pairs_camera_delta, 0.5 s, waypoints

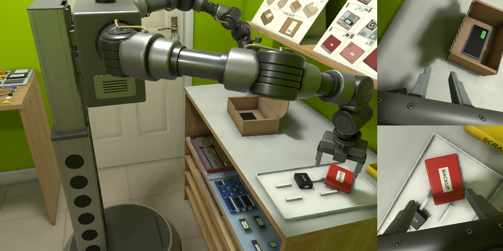R 445 128 928, 13 72 68, 85 26 -45, 95. L 304 -240 1430, 28 96 -4, -92 25 -31, 35. Base. Camera 633, 1 -87 -49

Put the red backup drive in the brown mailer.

R: position x=+31 y=+34 z=+43 rotation rx=+0.0 ry=+0.3 rz=+0.4 | L: position x=+1 y=+1 z=+1 rotation rx=+0.0 ry=+0.0 rz=+0.1 | base forward=+0 left=+0 turn_left=+0.0
